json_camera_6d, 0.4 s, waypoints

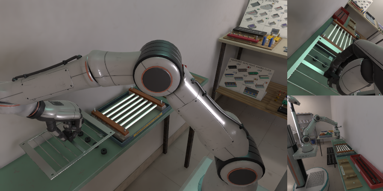R -284 146 826, 2 81 58, 67 -44 60, 8, tips 21 50 176, 34 79 178, 8 79 177, -14 60 80, -31 59 73. Base. Camera 1570, -2 -81 -58
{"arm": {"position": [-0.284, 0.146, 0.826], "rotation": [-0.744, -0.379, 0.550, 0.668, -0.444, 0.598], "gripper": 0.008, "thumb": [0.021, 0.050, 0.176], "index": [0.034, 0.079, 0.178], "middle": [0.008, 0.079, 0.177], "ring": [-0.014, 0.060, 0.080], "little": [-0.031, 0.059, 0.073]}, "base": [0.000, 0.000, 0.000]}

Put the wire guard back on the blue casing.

{"arm": {"position": [-0.182, 0.076, 0.916], "rotation": [-0.742, -0.379, 0.552, 0.669, -0.450, 0.591], "gripper": 0.000, "thumb": [0.024, 0.074, 0.168], "index": [0.031, 0.067, 0.174], "middle": [0.008, 0.068, 0.172], "ring": [-0.015, 0.060, 0.080], "little": [-0.030, 0.059, 0.073]}, "base": [0.000, 0.000, 0.000]}
